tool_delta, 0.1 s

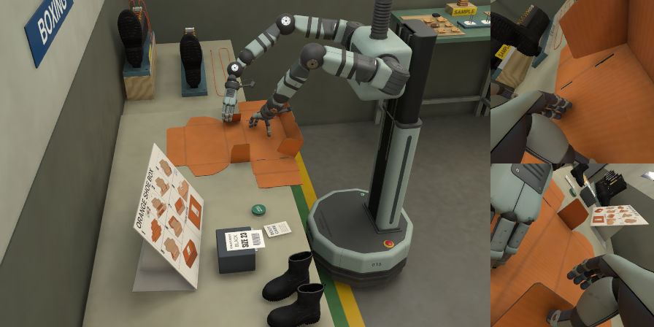R -80 1044 1800, -12 99 -6, -16 -8 -98, 50, tips 13 9 104, 18 71 105, 3 74 105, -11 75 102. L 55 1097 1775, -2 100 1, 59 2 -80, 81, tips 13 11 102, 17 -89 104, 2 -96 105, -11 -90 103. Base. Camera 1890, -1 58 81, 100 1 0

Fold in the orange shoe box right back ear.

R498485498502499491492t500504500i500495500m500495500r500495500 L501502510497501500495t500495501i500499500m499500500r500500500 B500500500
